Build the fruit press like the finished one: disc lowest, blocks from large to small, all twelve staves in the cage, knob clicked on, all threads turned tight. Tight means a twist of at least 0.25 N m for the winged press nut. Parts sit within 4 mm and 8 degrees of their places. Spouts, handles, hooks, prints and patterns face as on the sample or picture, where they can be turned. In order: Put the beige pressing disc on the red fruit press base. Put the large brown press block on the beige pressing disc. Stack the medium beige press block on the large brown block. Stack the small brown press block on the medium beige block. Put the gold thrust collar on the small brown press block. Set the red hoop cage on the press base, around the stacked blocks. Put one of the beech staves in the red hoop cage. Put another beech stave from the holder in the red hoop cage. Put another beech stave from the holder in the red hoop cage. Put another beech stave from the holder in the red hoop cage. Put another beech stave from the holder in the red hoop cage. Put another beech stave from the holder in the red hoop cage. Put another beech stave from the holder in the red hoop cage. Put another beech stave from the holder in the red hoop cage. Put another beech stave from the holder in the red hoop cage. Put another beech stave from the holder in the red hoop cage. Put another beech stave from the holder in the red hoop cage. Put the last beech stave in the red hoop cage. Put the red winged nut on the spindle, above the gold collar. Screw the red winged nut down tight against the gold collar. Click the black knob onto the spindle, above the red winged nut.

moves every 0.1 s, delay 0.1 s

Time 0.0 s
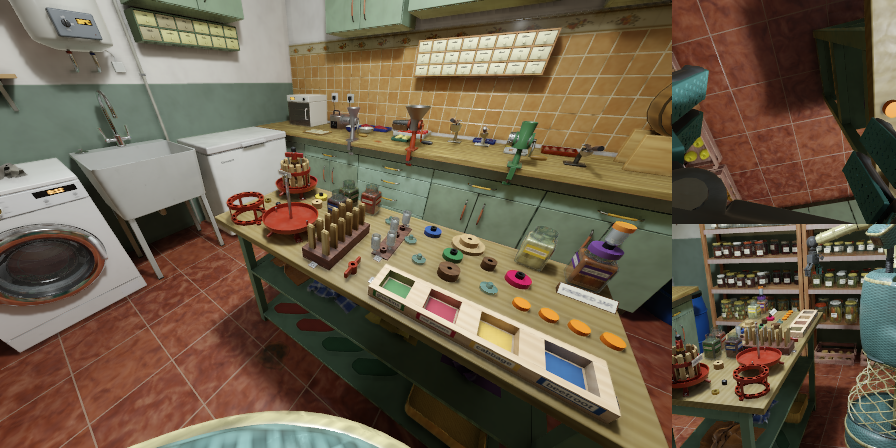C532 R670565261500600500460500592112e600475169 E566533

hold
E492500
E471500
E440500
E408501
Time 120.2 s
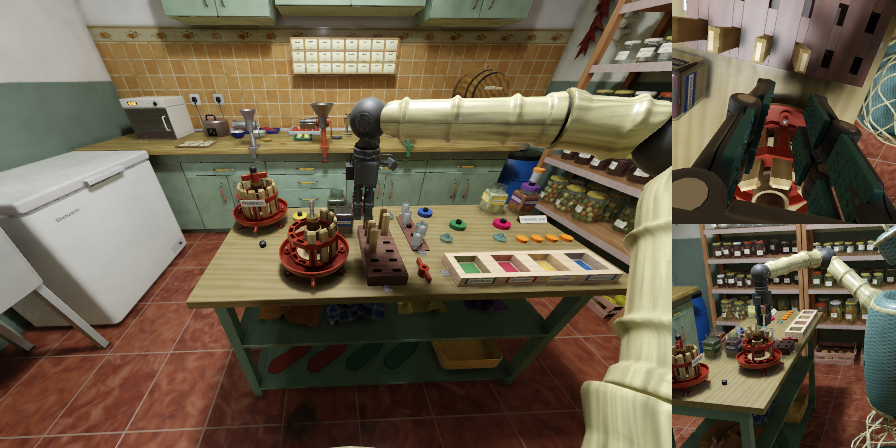C532 R518578384499600501498501400027e625519328 E491533

R507531497e508513502
R502522499
R500512500499501500473
R500505500
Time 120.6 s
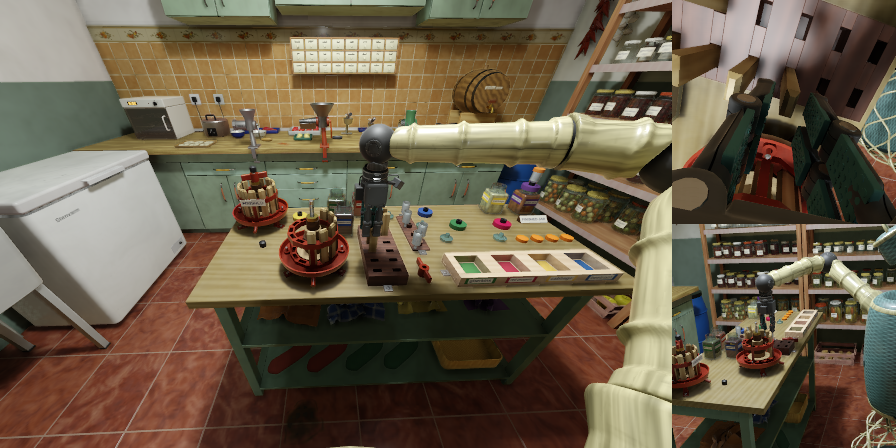C532 R523591383500600501504501400027e630525328 E491533

R500502500500500500500
hold
R499501500
hold
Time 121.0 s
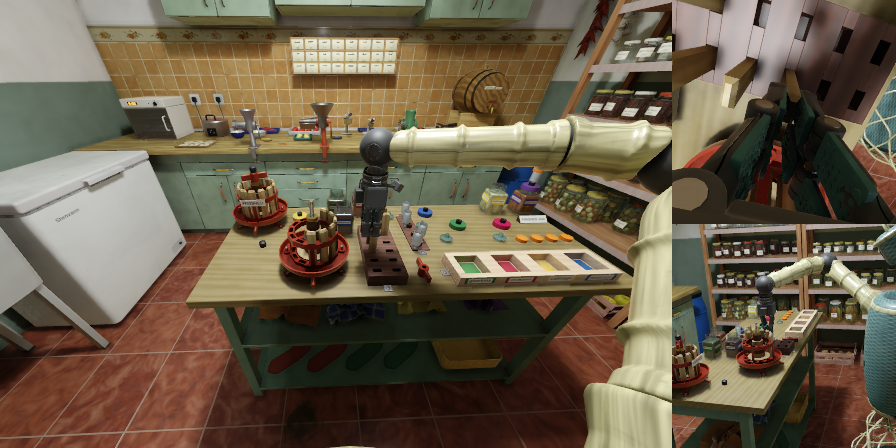C532 R523592383500600500503500400009e630525328 E491533

hold
R499492500
R499481500
R499466499e499490494
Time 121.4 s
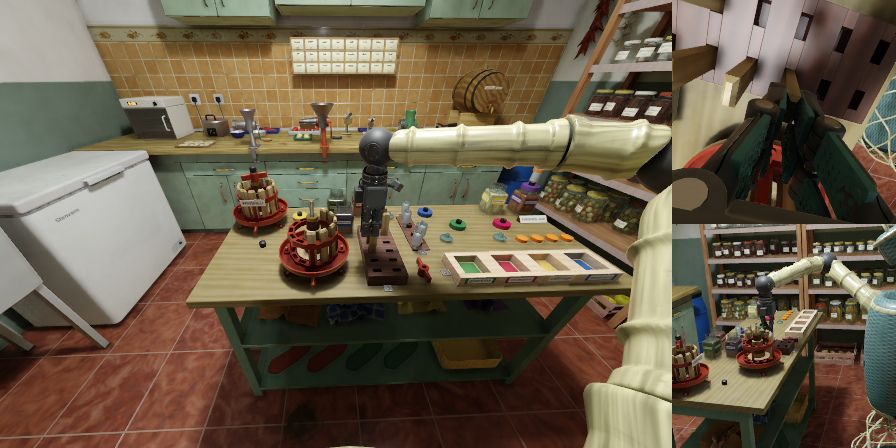C532 R523591383500600500503500400009e630525328 E491533

R499456499500501500500e497487493
R499451499500505500500e495482492
R498448500500508499500e492479492
R491450497500509499500e487477494
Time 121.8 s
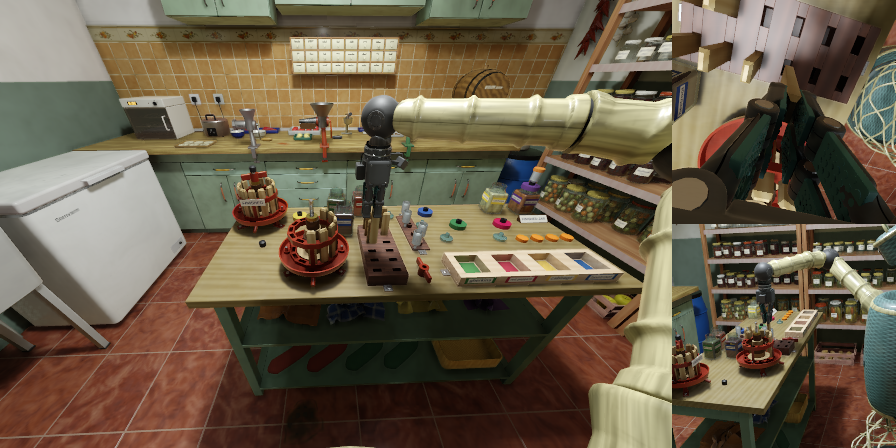C532 R523573383500600500500500400009e629519325 E491533

R483454494500510500500e482475495
R472462490500510500500e476474499
R462472486500510500500e471475502
R454483484500510500500e466476505
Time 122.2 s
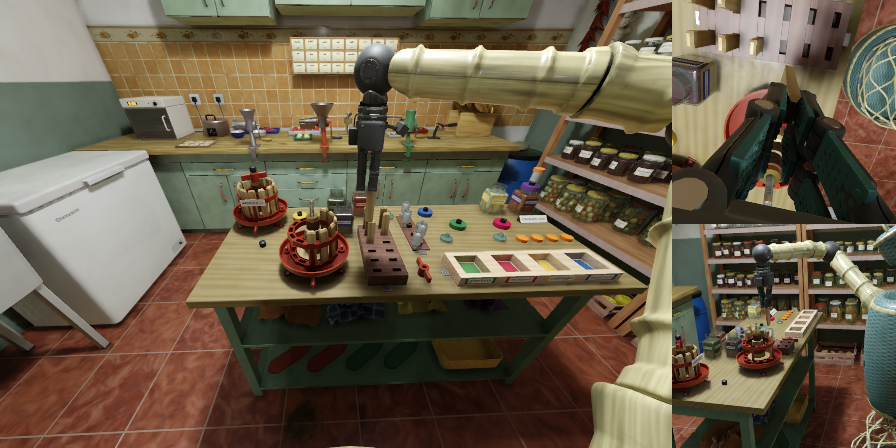C532 R516554380500600500486500401009e621508323 E491533

R452491483500510500500e465478505
R452494483500509500500e464480505
R451495484500509500500e462481505
R450495486500510501500e460482505
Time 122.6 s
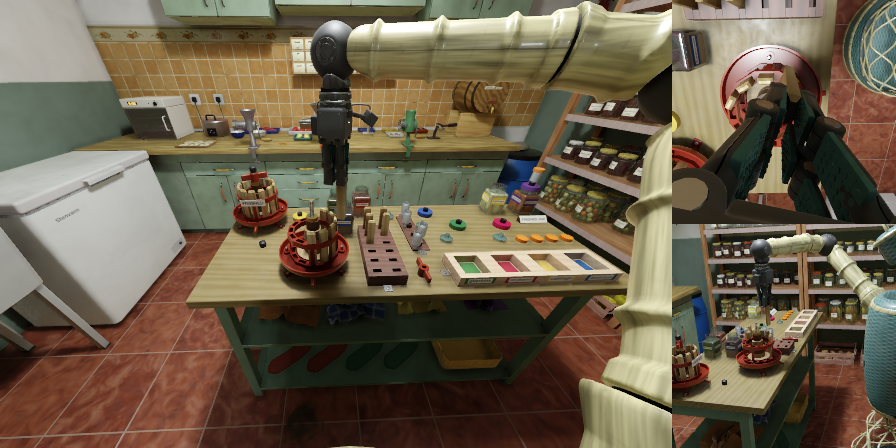C532 R496548373501600500471501404009e605498325 E491533

R450497489500510501500e459484504
R460511492500509501500e466491506
R472525496500508501500e478499508
R487527499500506501500e490503507
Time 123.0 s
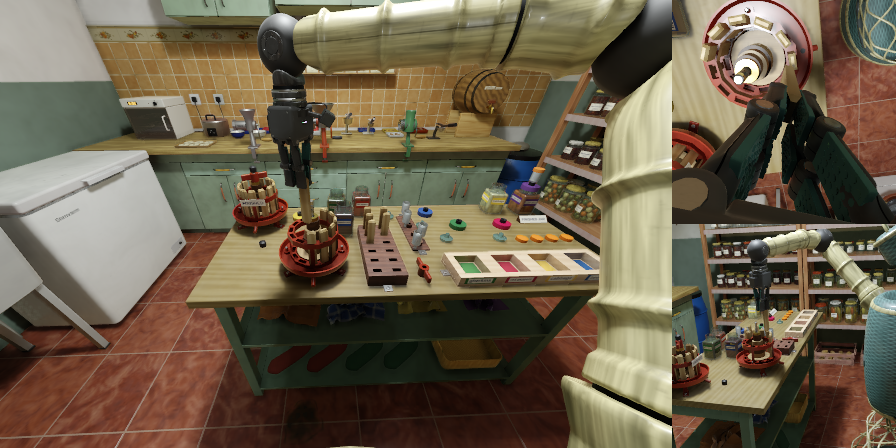C532 R476549368501600500458500409009e589492327 E491533

R496523500e498505506
R500513500
hold
hold
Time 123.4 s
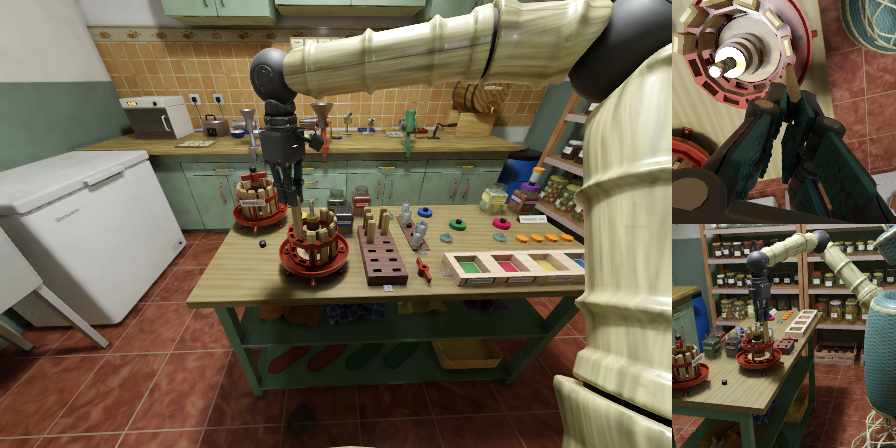C532 R472558368500600500453500412009e586493330 E491533

hold
R500506500
R500512500
R501516500
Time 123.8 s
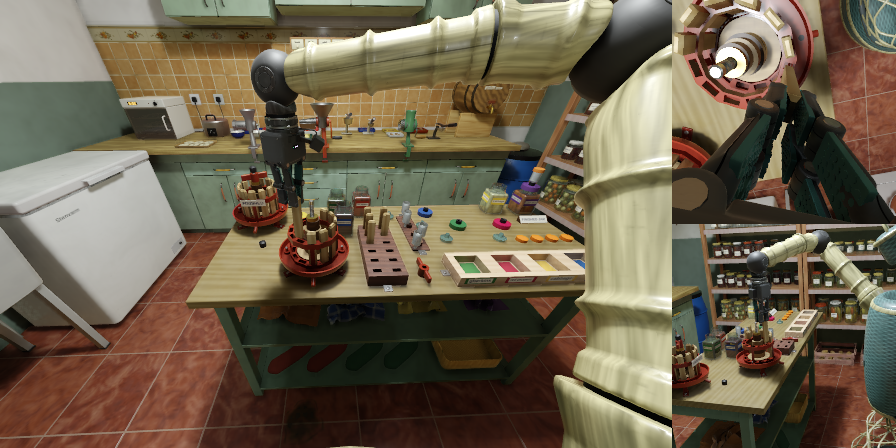C532 R472559368500600500453500412009e586493330 E491533

R501519499
R500527499e501509508
R500534500e500512511
R500533501e499511510
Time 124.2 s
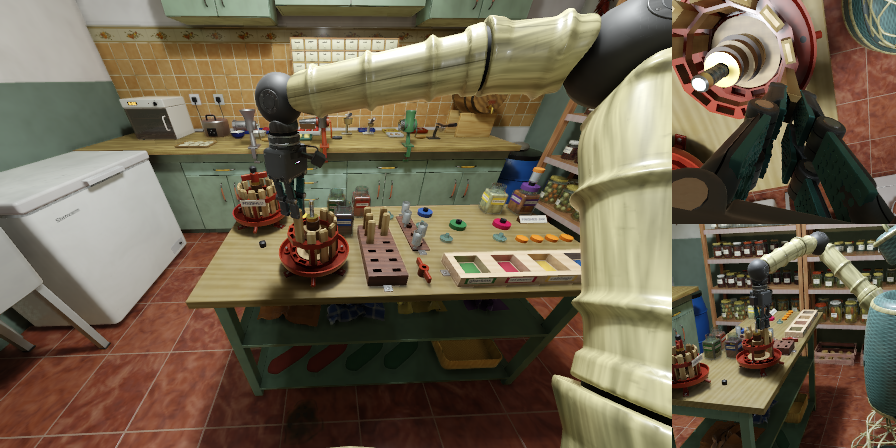C532 R472568368500600500453500412009e586496332 E491533

R500526500e499508507
R499519499e499506505
R499515499
R499508500
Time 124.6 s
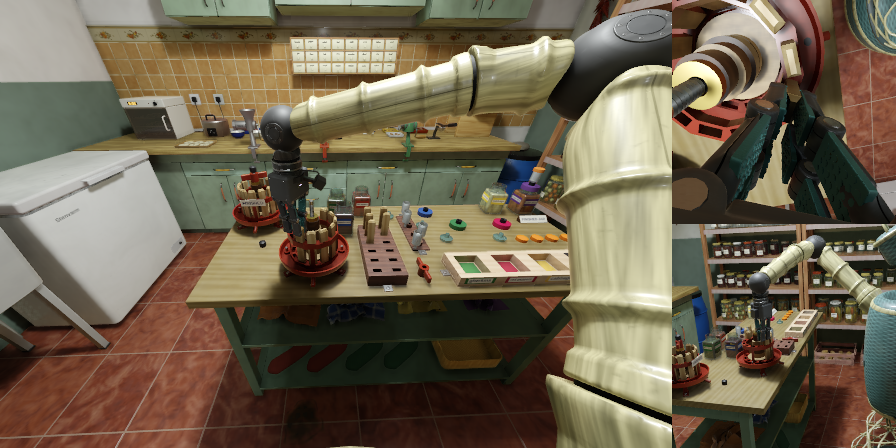C532 R472580368500600500453500412009e586499335 E491533

hold
hold
R500500500500500500515
hold
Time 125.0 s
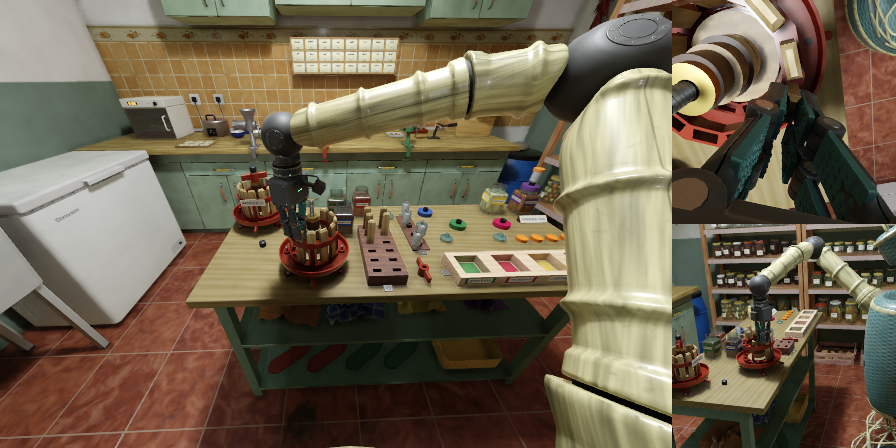C532 R472582368500600500453500412009e585500336 E491533

hold
hold
R500498499
R500490499
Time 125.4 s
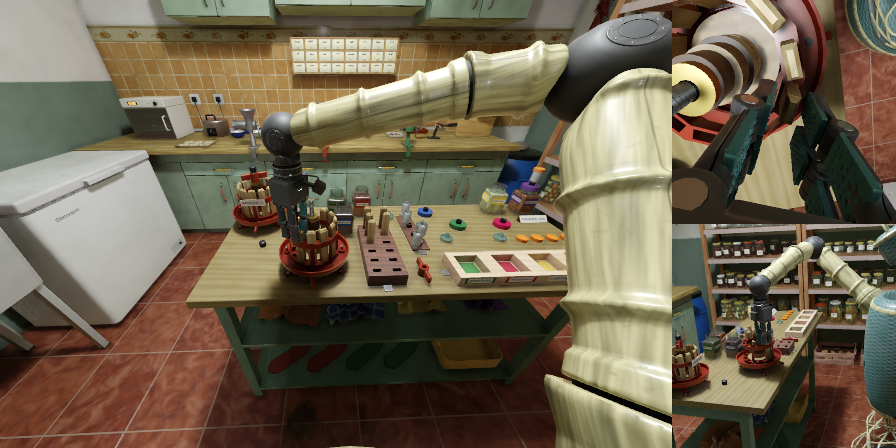C532 R472582368500600500453500412024e585500336 E491533

R502481499500499500500
R511471498500495500500e514496492
R523469496500491500500e526499489
R538481497500489500500e539505488
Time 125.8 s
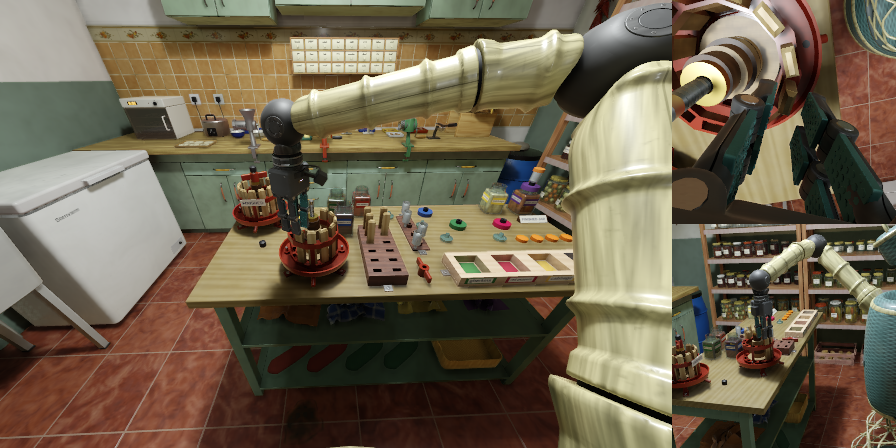C532 R474575367500600500456500410024e588498334 E491533

R548495500500489500503e546513489
R549503512499489500500e544519493
R546505523499489499500e537521496
R542506531500489499500e530521499
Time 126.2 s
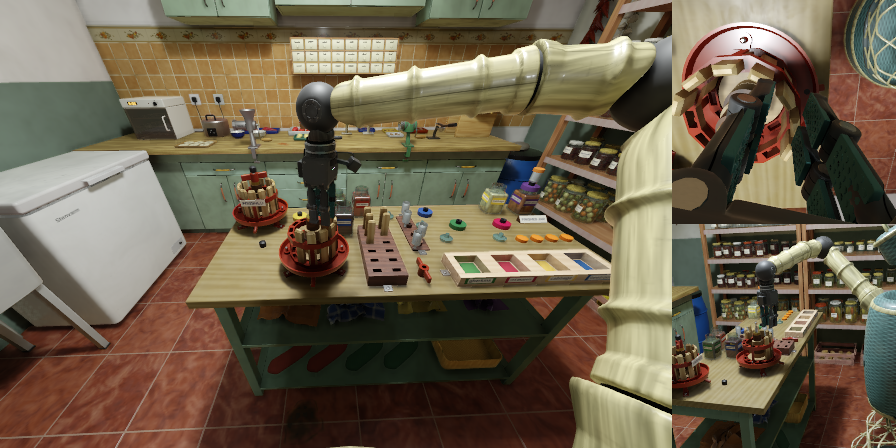C532 R493570369499600500471500404027e606503329 E491533

R540505535500488499500e526521500
R541507536500489499500e524521500
R539511535500489500500e522521500
R533523529501489500500e518522502
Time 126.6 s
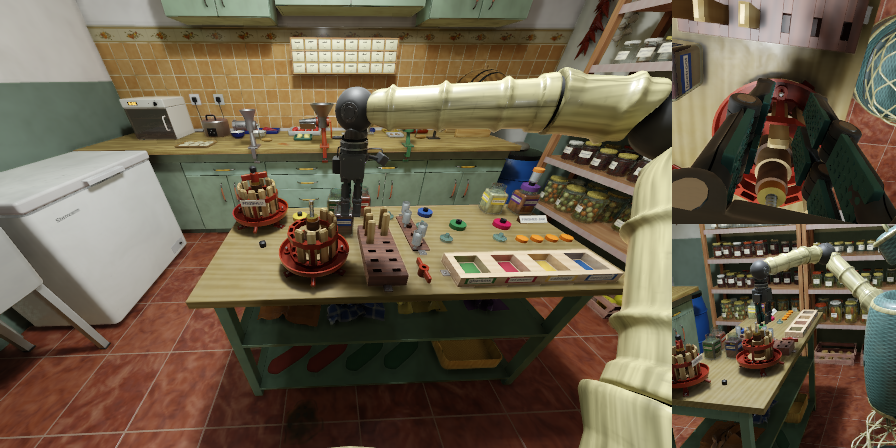C532 R511573383500600500488500401027e618513328 E491533

R525534523501489499500e514523505
R514537513501493499500e508519506
R505533505e504513505
R500522500500499500500e502508504
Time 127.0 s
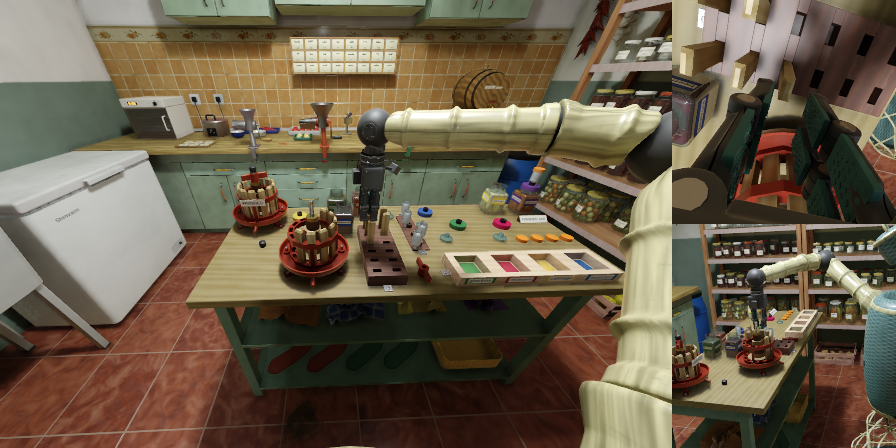C532 R523585393500600500503500400027e625522330 E491533

R499511500500499500473e500504502
R499505500e500502501
hold
hold
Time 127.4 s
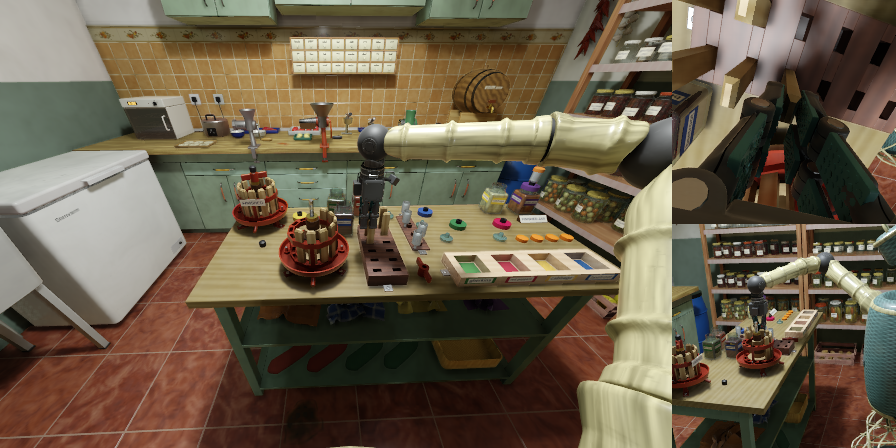C532 R523592393500600500504500400009e625524331 E491533

hold
R499490499
R499478499500501500500
R499463499500503500500e497487494
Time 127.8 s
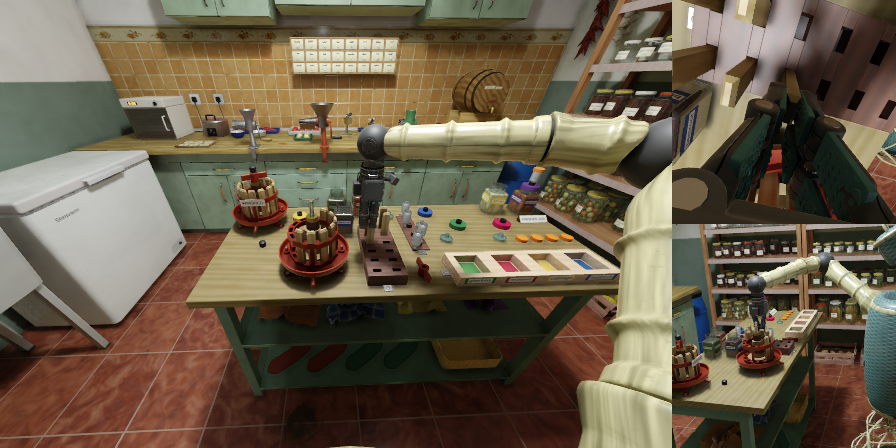C532 R523591393500600500504500400009e625524331 E491533

R499451500500507500500e495483492
R497447498500512499500e492478491
R493446495500516499500e488474490
R483450490500518500500e483471491
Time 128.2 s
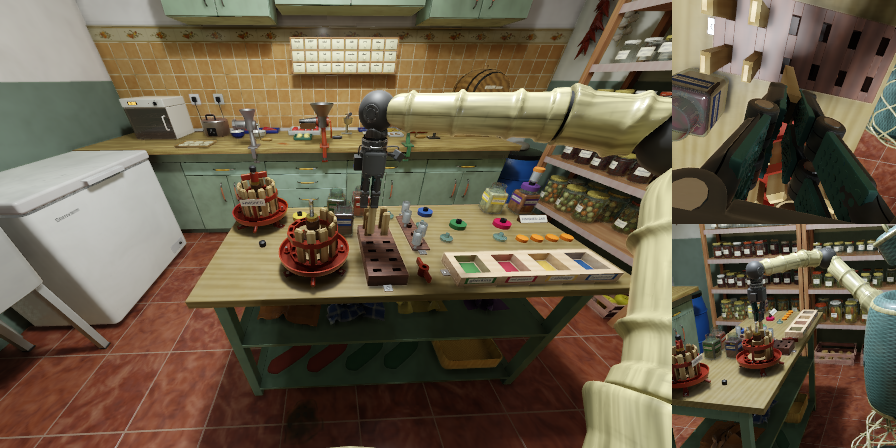C532 R522571393500600500493500400009e623516327 E491533

R473458483500519500500e479471493
R464470477500519499500e475472495
R458480473500519500500e472474496
R455486471500518500500e470474496
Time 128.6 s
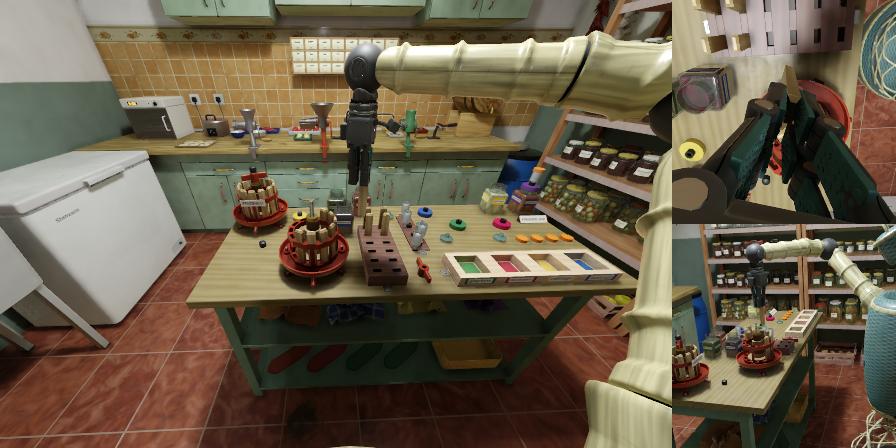C532 R512553386500600500465500406009e614504324 E491533

R454488471500518500500e468475496
R452488474500519501500e464475496
R449489481499519501500e459476497
R447489493500518501500e452479501
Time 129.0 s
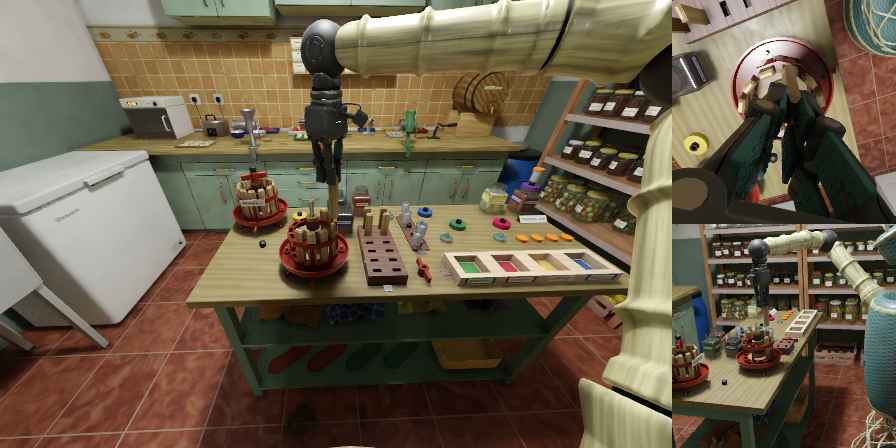C532 R492547374501600500441501420009e600492322 E491533

R448495504500518500500e450485505
R460514508500518501500e460493507
R473532507500517501500e474500508
R488534504500510501500e489504508
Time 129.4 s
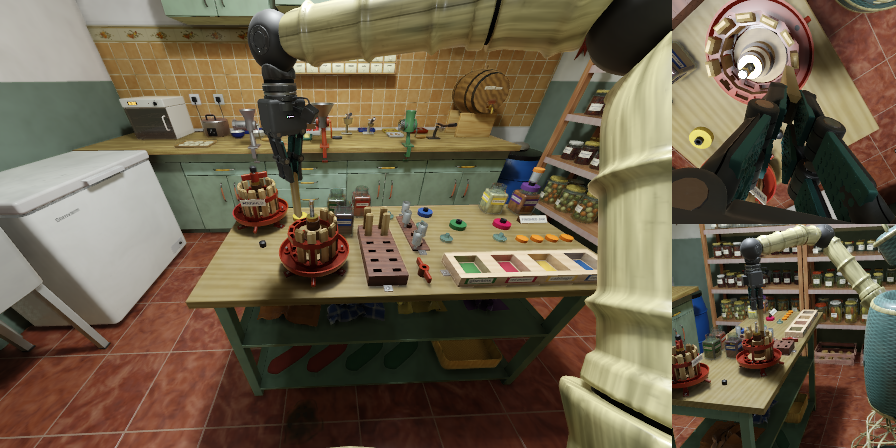C532 R471547374501600500421500439009e580485324 E491533

R497527502500504501500e498505507
R501514500e502503503
Re502501501
hold
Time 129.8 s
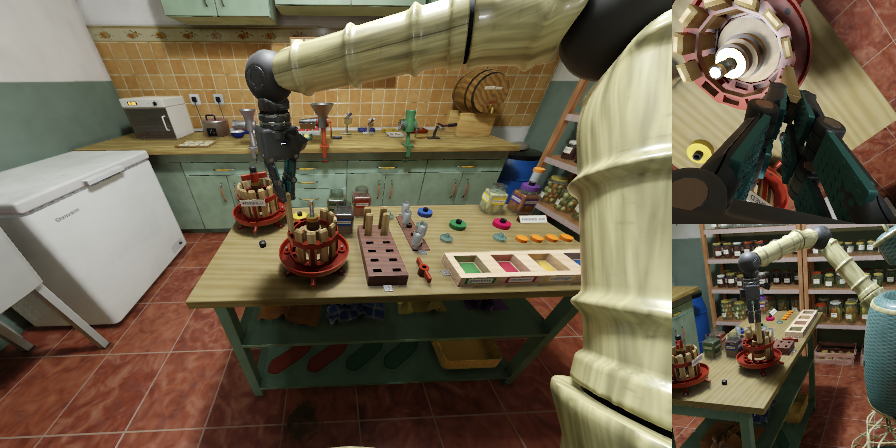C532 R467558375500600500415499447009e577487326 E491533

hold
R500506500
R500512500
R500516501501500500500
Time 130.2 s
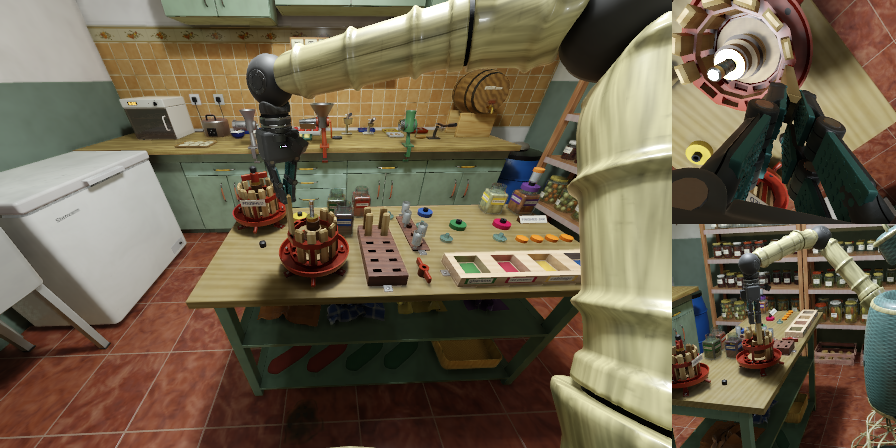C532 R467560375500600500415499447009e577487327 E491533

R500518501e501506505
R501527500e500509508
R500534500e499509510
R500532500e498508509
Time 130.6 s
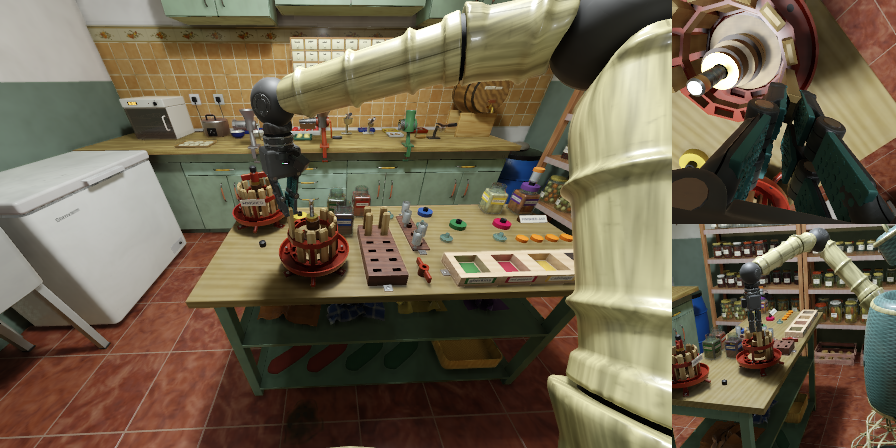C532 R468570375500600500415500447009e577489329 E491533

R500527499e498507508
R499520499500500500500
R499515499
R499508500
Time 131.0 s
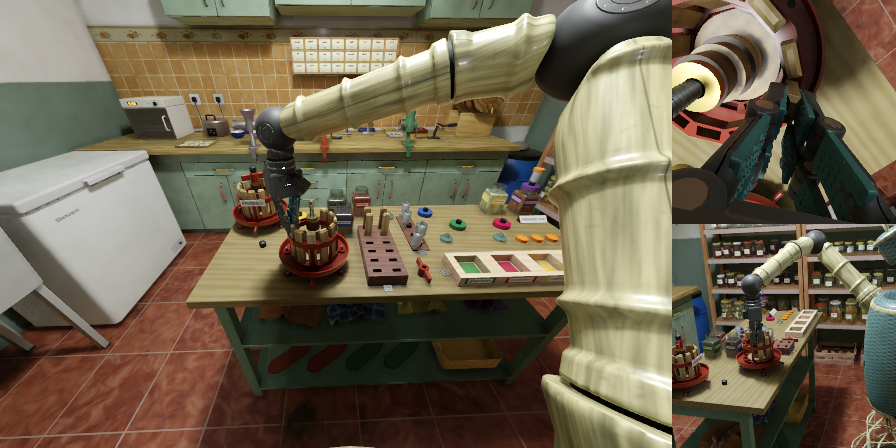C532 R467581375500600500415500447009e576493332 E491533

R500502500
hold
hold
R500501500500500500515
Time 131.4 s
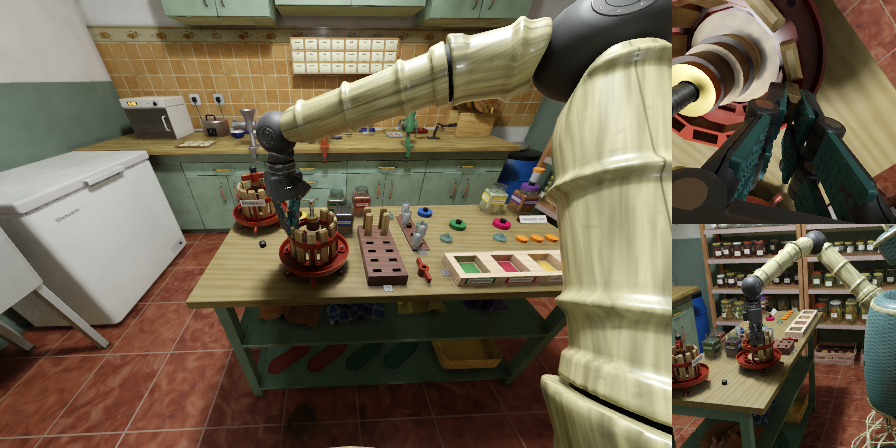C532 R467582375500600500415500447009e576493333 E491533

hold
hold
hold
R500494500
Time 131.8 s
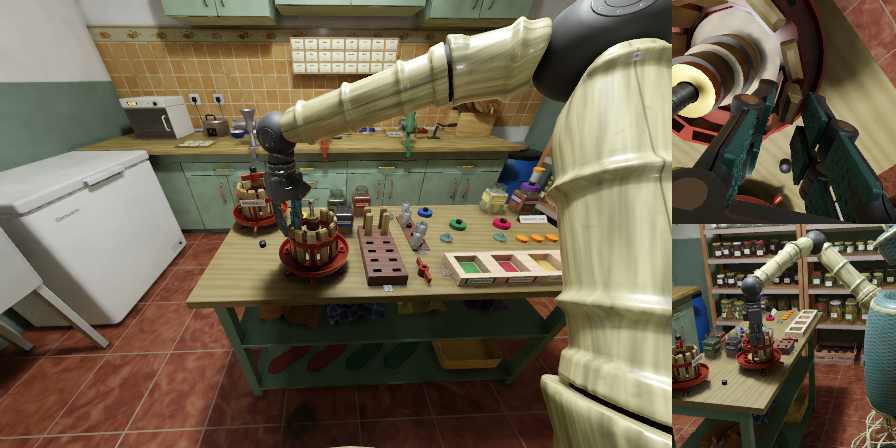C532 R467583375500600500415500447024e576493333 E491533

R500486500
R500474500500498500500e503496495
R499462500500495500500e504494493
R502458506500490500500e505496495
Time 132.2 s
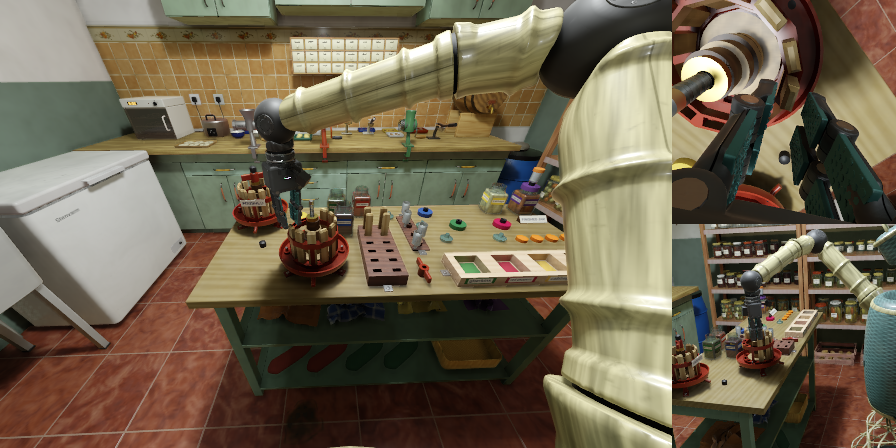C532 R468575375500600500416500445024e576492331 E491533

R506461517500486500500e505502501
R510477530500483500500e505511509
R515499540500482499500e505520516
R522513540500482499503e511524518
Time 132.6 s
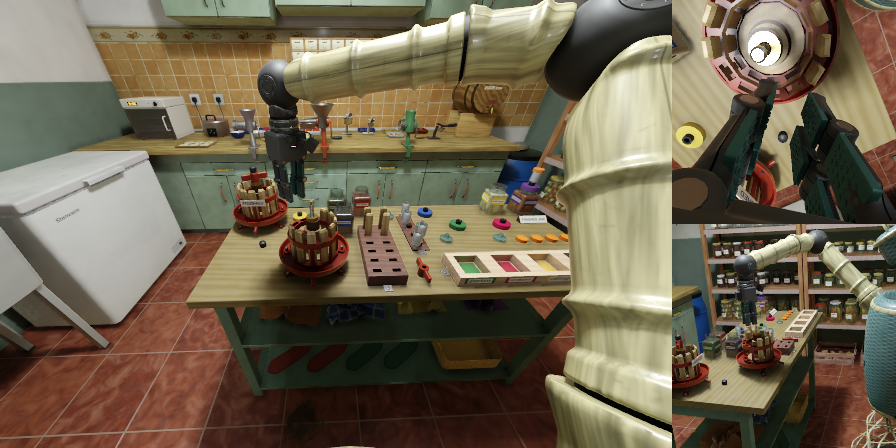C532 R471561384499600500430500428024e579492332 E491533

R531518535500482500503
R539517525500482500500
R543517515501482500500e536519503
R545517510501482500500e541521500
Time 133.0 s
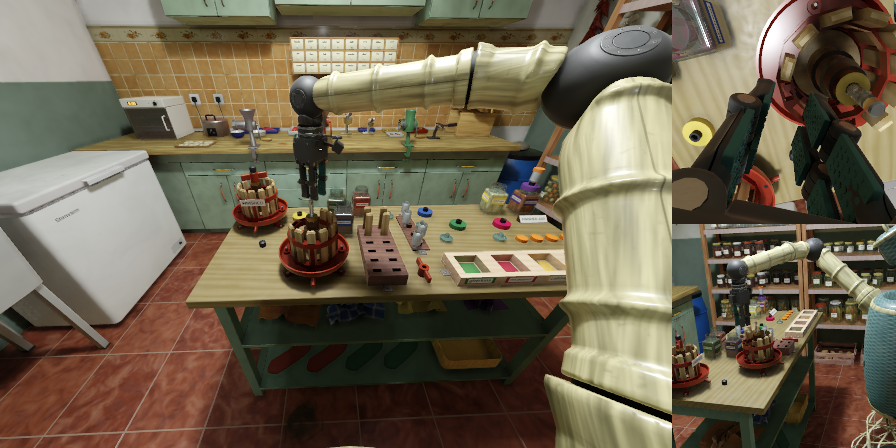C532 R485568397500600500452500412027e587502337 E491533

R548516508500482500500e541520497
R548515507500483499500e539519494
R547516507500482499500e538520493
R545518508500482500500e535521494
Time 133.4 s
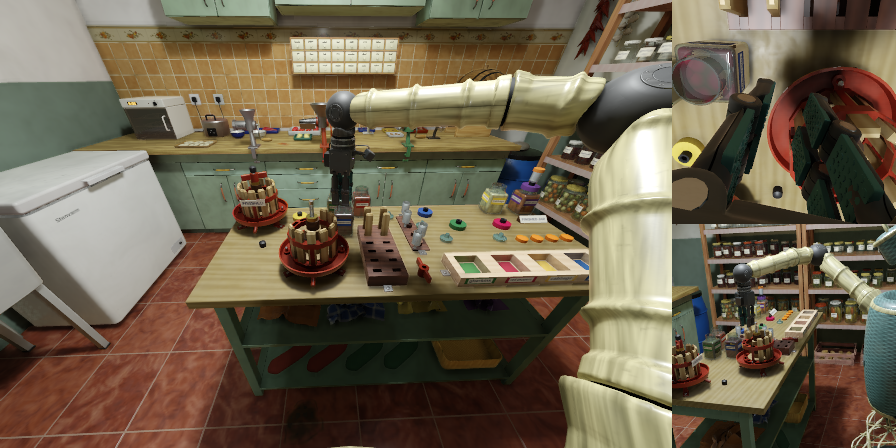C532 R506576401500600500478500403027e605511336 E491533

R541522507500483500500e532522495
R532526505500486499500
R517529502500491499500
R505524501500495500500
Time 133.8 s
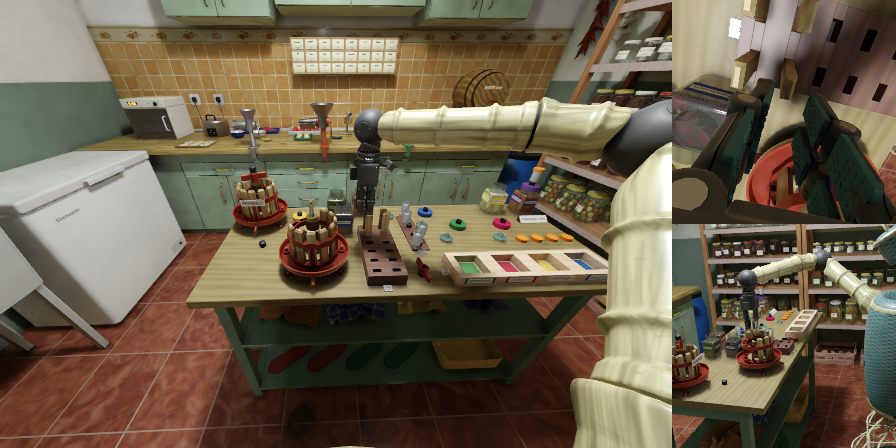C532 R522586404500600500501500400027e619520334 E491533

R500514500
R500507500500500500473
hold
R499501499
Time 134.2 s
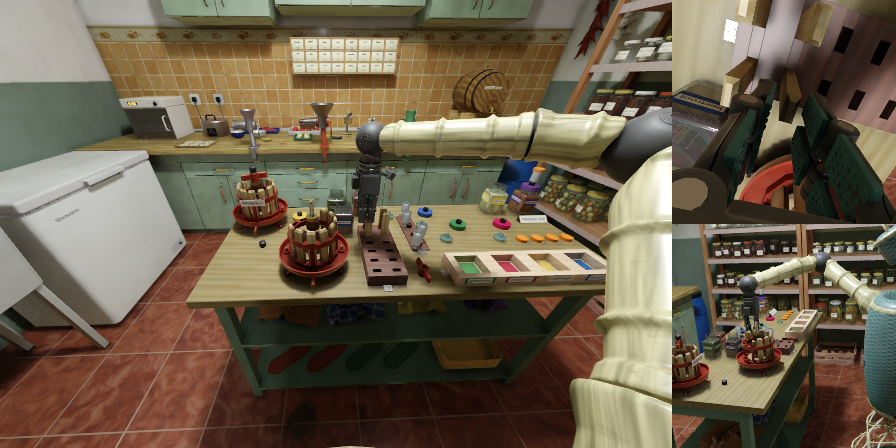C532 R523592404500600500504500400017e620523334 E491533

hold
R499500500
hold
hold
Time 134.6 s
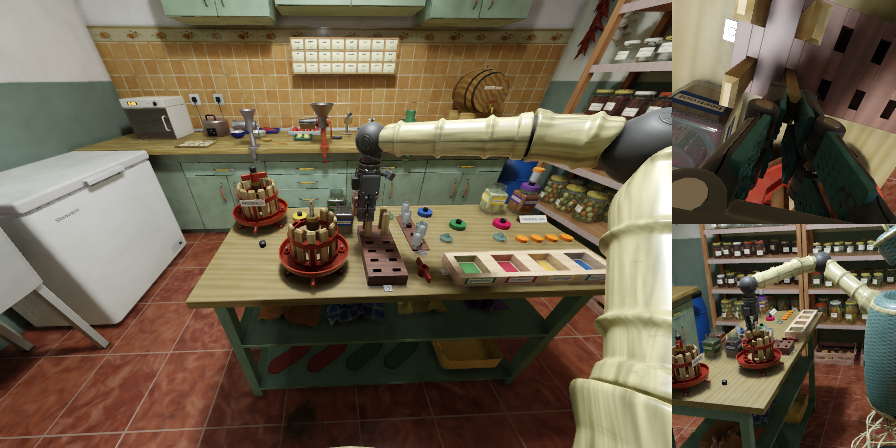C532 R522592404500600500503500400009e620523334 E491533

hold
hold
R499491500e501499499
R499480500e500496497
R500467499500502500500e498489494
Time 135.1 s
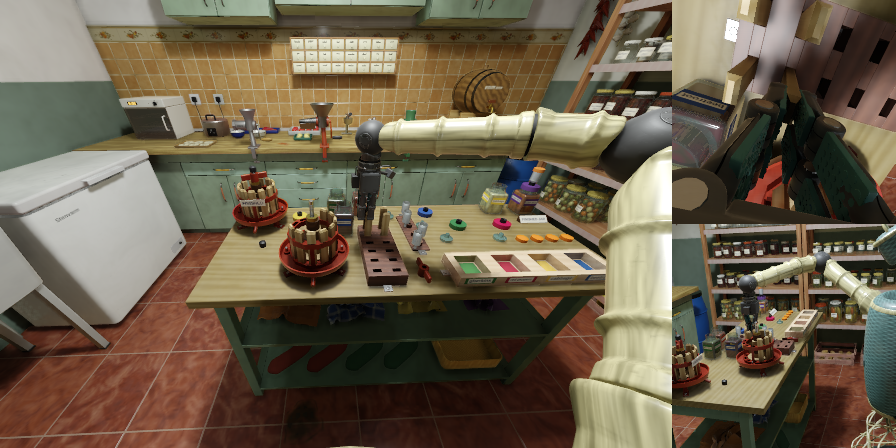C532 R522590404500600500503500400009e620523334 E491533

R500460499500505499500e496485493
R499459500500511500500e495482492
R498463500500516500500e493482492
R498464499500518500500e492482493
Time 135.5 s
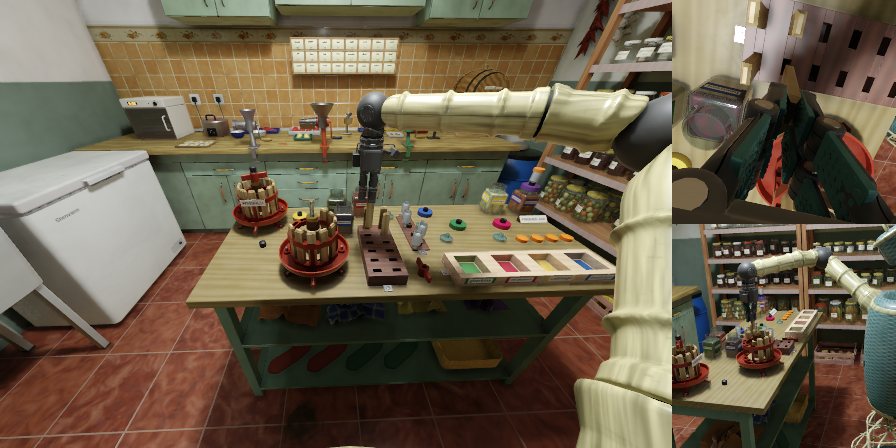C532 R522573404499600500491500400009e619517331 E491533

R496465498500518499500e491482493
R491466498500518499500e488481494
R485469496500518500500
R480474494500518500500
